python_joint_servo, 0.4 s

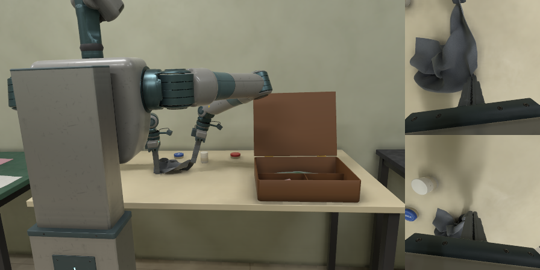R joints 89 40 -112 93 -80 54 -52, 631 -187 64, 0 29 -96, -99 -16 -5, 2. L joints 80 14 -105 86 -99 70 -5, 603 -4 15, 1 -4 -100, -99 -16 0, 2. Torso joints 749. Base. Camera -830 -437 535, 96 13 -23, 13 -99 -4
right.servo_j([1.546, 0.698, -1.948, 1.623, -1.403, 0.950, -0.911])
right.gripper.move(0.002)
left.servo_j([1.395, 0.236, -1.830, 1.507, -1.729, 1.217, -0.093])
left.gripper.move(0.002)
torso.move(0.749)
base.move(0.000, 0.000, 0.000)

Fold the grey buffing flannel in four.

right.servo_j([1.596, 0.685, -1.956, 1.650, -1.409, 0.993, -0.822])
right.gripper.move(0.003)
left.servo_j([1.444, 0.278, -1.794, 1.555, -1.681, 1.254, -0.135])
left.gripper.move(0.003)
